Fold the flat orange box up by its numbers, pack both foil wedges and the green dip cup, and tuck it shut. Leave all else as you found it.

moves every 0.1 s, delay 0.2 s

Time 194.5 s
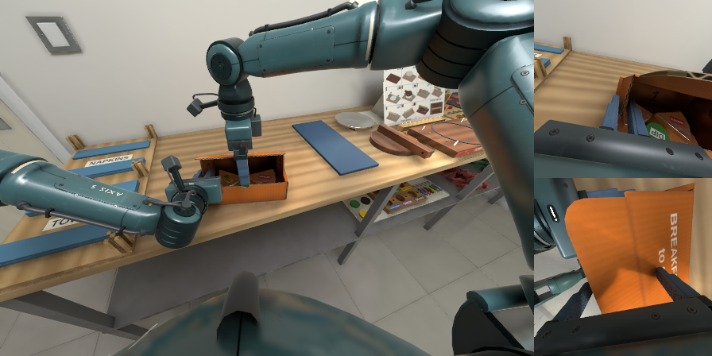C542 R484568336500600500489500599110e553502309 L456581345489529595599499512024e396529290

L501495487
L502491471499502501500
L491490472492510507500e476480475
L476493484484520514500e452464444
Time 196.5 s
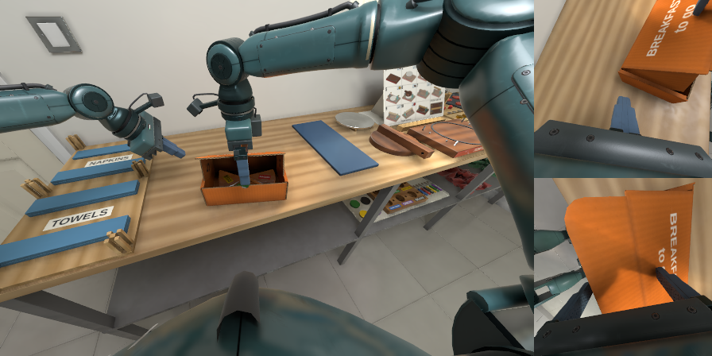C542 R484568336500600500489500599110e554502309 L437577361544583533526523406000e382521275

R500511494497500500500 L525513539500510500500
R500515493497500500500 L542517528499504498500e539513531
R500518495497500500500 L554520517498501496500e537510526
R500519498497500500500 L559519509497500495500
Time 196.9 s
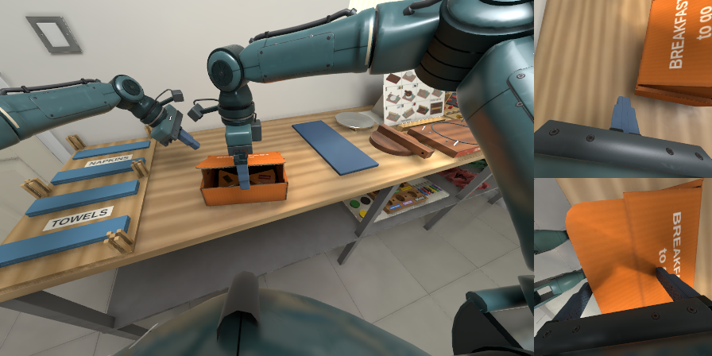C542 R484571334500600498489502599110e554504310 L447583376550584522510520403000e399529292

R500517500 L555518503495500496500
R500513501 L547515500493500498500
R500508501 L529509498
L511504499498500500500
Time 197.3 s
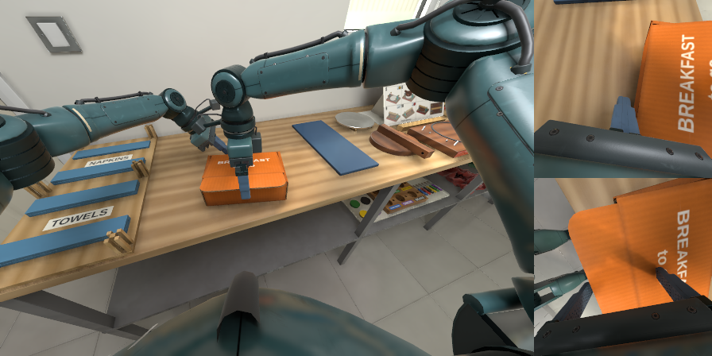C542 R484578333500600495489505599110e553507311 L470590378555582516510512401000e413534300

hold
hold
R498501503 L500500496
R497502506500500500500 L500500492
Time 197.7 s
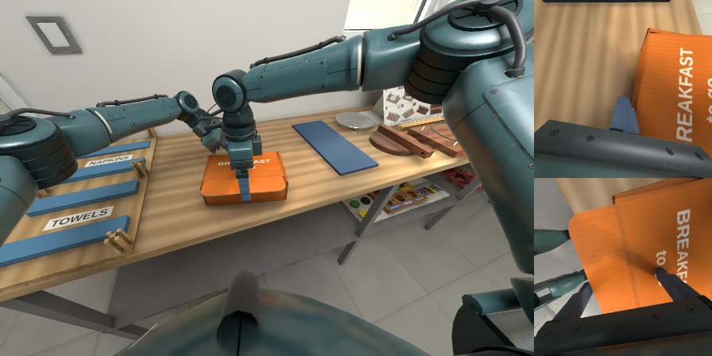C542 R484579333500600495489505599110e553508311 L473591378555582514510510401000e416535301

R497503507505500500500e496495498 L500500494
R498503508512500501500
R499500513518500502500
R498496518520501503500 L503500496499500500500
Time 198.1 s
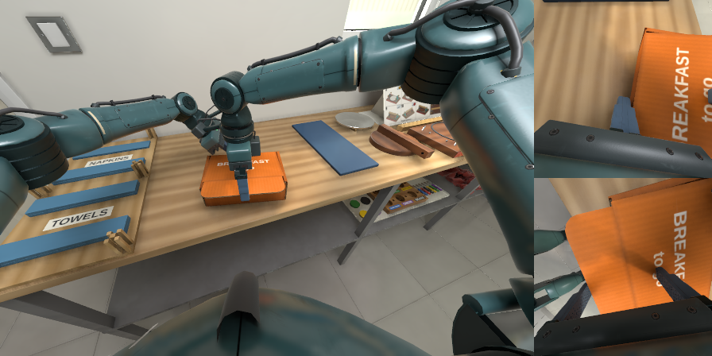C542 R483580334500600502489498599110e552506311 L473591377555582515511511401000e413534300

R497492523520501503500
R496491528518501503488e497486492
R497493529514501502500
R497497527509501501490
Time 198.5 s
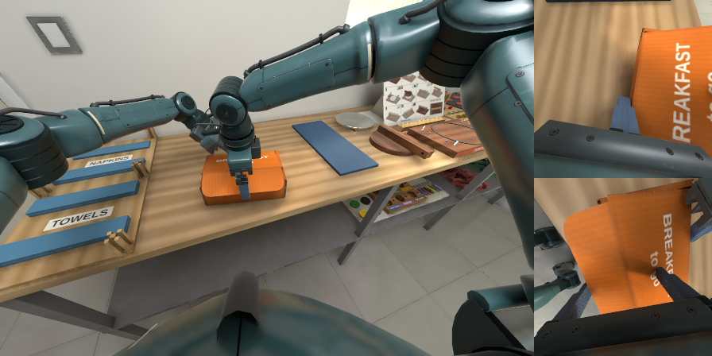C542 R483578341497596526489474596107e552500308 L472591377554582516511512401000e413534300

R498503525504501501490
R498503519503500501481
R499503511503500501500
R499505506501500500490
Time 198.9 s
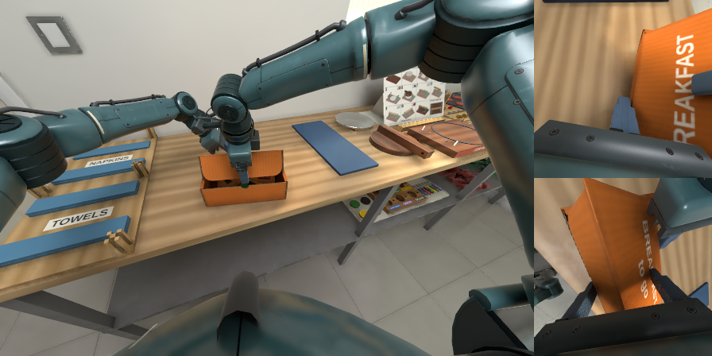C542 R482577350496593536490464593082e551501308 L473590376555583515511511401000e413534300

R500504500
R500505494497501500493
R501506492493501499500
R501507492489500499505
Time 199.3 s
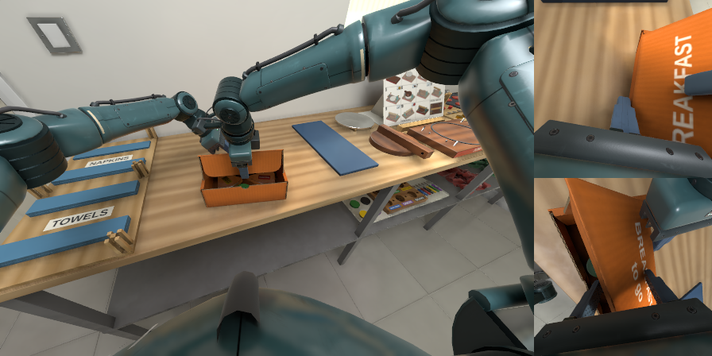C542 R482577351496593538490462592068e551501308 L473591376555583514511510401000e413534300

R501507492485500499500
R501508491483500498511e497515507
R501508489480500497500e494517507
R501508489479500497505e492520508
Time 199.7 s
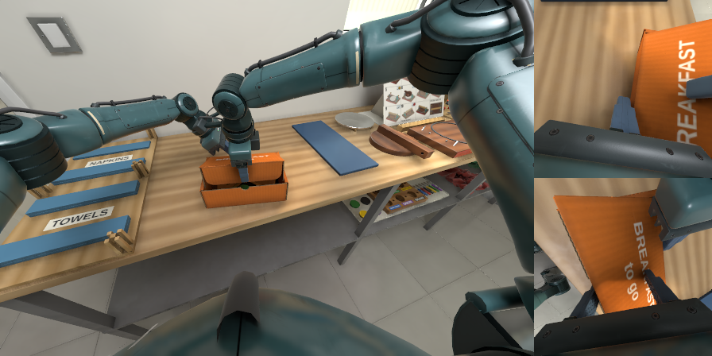C542 R482579347498598521490479597083e551505310 L473591376555583515511510401000e413534300

R501507490479500498500e491521508
R501506493480500498500e488521507
R500507496485500498500
R500509498491500499500
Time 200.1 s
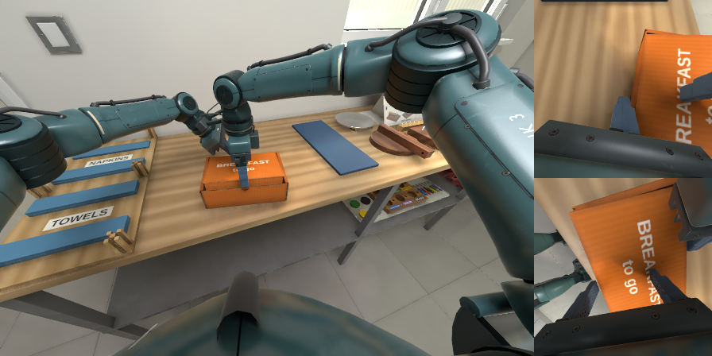C542 R482581344501600493489507599089e547513313 L473591376555582515511510401000e413534300

R500507498495500500500
hold
hold
R500487497 L496483504e503490501
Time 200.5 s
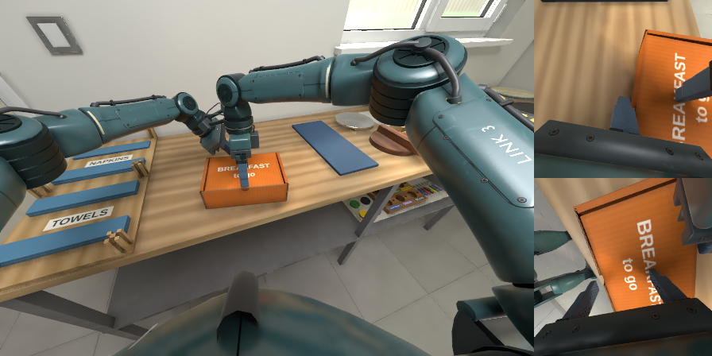C542 R482582344501599486489514598088e545516314 L473591376555582515511511401000e413534300

R503470497500500501500 L491467507500500501540e504481499
R518466504505500506500 L483460501500499506540
R536474511509500512500 L475466489499499512540
R555481518511501515500e578487489 L463471476498499517540
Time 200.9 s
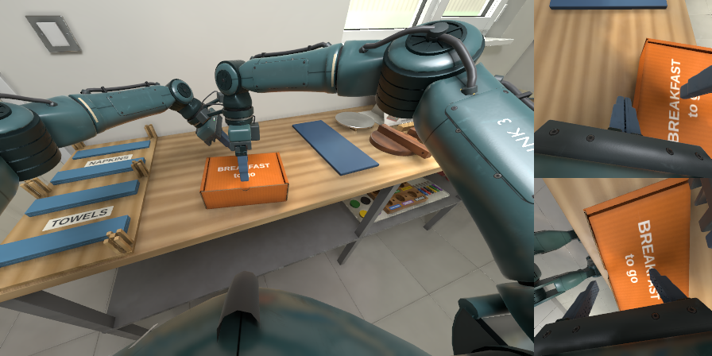C542 R485573344498599489489511599088e551511313 L470580377552584515511511401009e414527299

R566483519512501514500e583493481 L455475466498498519540
R567483513510500508500e571497477 L453478460498498518540
R562483505506500502500e554497475 L458481458498499515540
R559482494503501495500 L462485455498499512540
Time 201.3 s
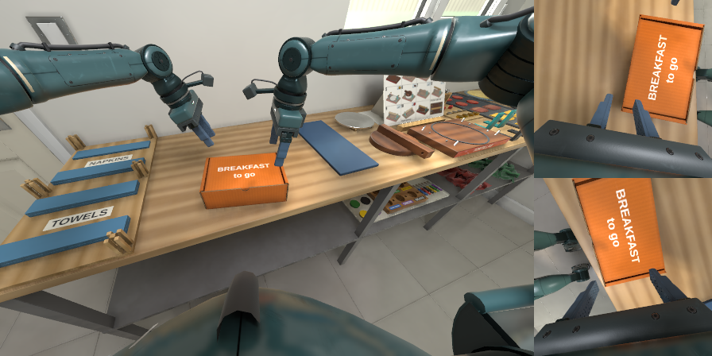C542 R511565351480598506489492599088e583508306 L452569364528595514511511401045e403512289

R554482484502501491500 L465487452498499510536e471481463
R534488487501501492500 L469489448498499508500e471485460
R513496495 L473492449498499507500e472491461
L483497468499500504500e483496476
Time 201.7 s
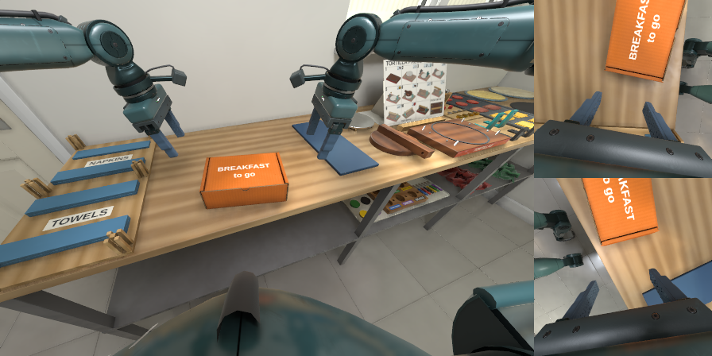C542 R532558347487599510490488599088e598505296 L437562344513598512511511401081e390503274

Le495499492
L500501499
L501500500
hold
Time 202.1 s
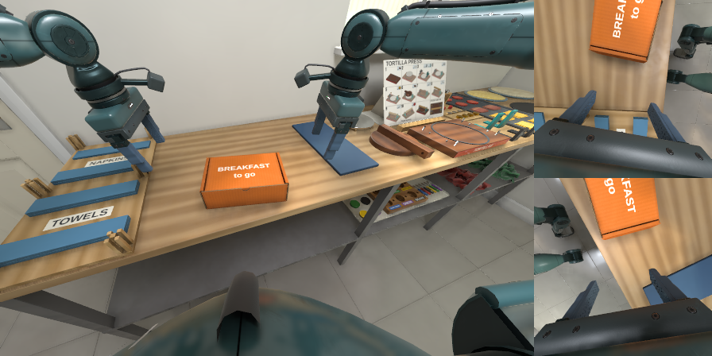C542 R532559347489599510490489599088e598505296 L433561336510599512510511401090e385502267

hold
hold
hold
L500500500
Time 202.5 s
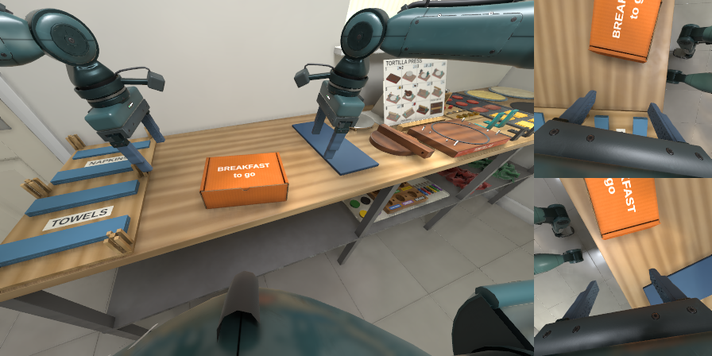C542 R532558347489599510490489599088e598505296 L433561336510599512510511401090e385502267

hold
hold
hold
hold
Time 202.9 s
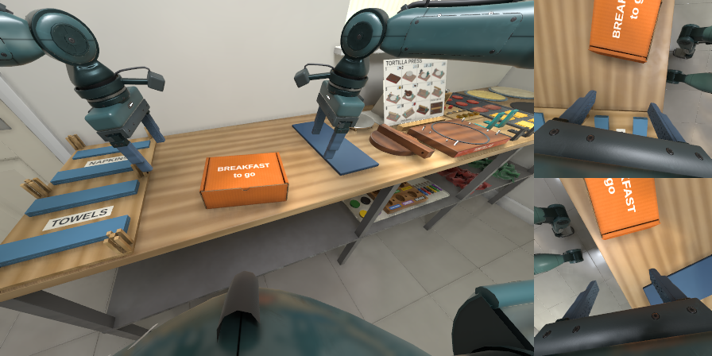C542 R532558347489599510490489599088e598505296 L433561336510599512510511401090e385502267

hold
hold
hold
hold
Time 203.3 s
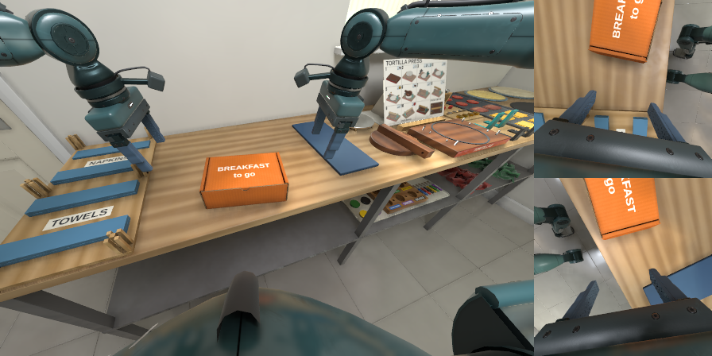C542 R532558347489599510490489599088e598505296 L433561336510599512510511401090e385502267

done
